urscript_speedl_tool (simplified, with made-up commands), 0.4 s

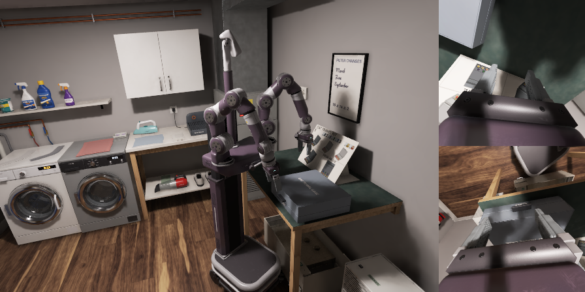R 234 689 1156, 22 97 5, -23 0 97, 94. L 505 683 1531, 1 100 0, -48 0 88, 61. Base. Camera 1724, -3 37 93, 100 8 0

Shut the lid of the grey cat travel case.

halt
